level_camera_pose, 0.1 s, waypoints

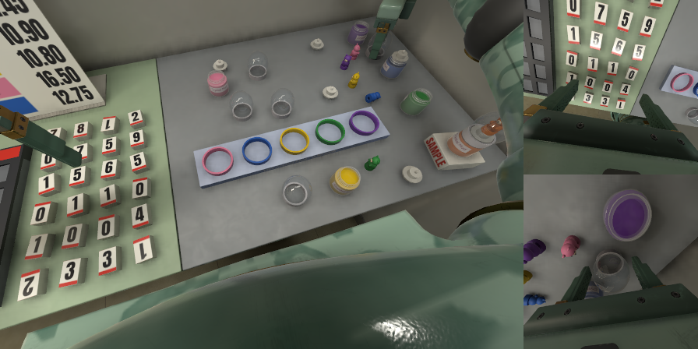R 341 363 570, 17 99 -3, 49 -6 87, 73. L -315 228 107, 0 100 1, 96 0 29, 110. Base. Camera 1191, 0 92 40, 100 0 0
R585591393517599497549494587073 L421557277500600501596500529110 B500500500

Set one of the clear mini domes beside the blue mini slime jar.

R585591393516599498550494587081 L421557277500600500596500529110 B500501500
